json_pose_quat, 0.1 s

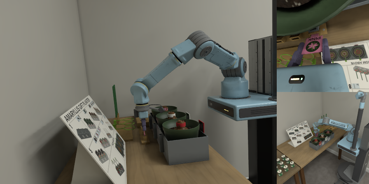R 629 187 81, 0 0 -100, 0 100 0, 49. Base. Camera 684 1058 369, -5 -99 -12, -99 6 -9
{"arm": {"position": [0.629, 0.187, 0.081], "rotation": [0.002, -0.002, 1.000, 0.000], "gripper": 0.049}, "base": [0.000, 0.000, 0.000]}

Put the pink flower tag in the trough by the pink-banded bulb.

{"arm": {"position": [0.628, 0.188, 0.082], "rotation": [-0.001, -0.002, 1.000, 0.004], "gripper": 0.044}}
